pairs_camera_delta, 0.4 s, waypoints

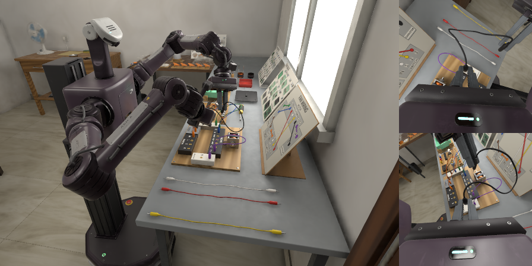R 12 -49 858, 20 17 96, 89 37 -25, 10. L 94 -105 949, 1 100 -2, -96 0 -29, 10. Base. Camera 657, -1 -86 -50

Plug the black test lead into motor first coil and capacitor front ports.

R: position x=+0 y=+0 z=-1 rotation rx=+0.1 ry=+0.0 rz=+0.0 grip=-10 | L: position x=+0 y=+0 z=+0 rotation rx=+0.1 ry=+0.0 rz=+0.0 grip=-10 | base forward=-12 left=-9 turn_left=+6.6
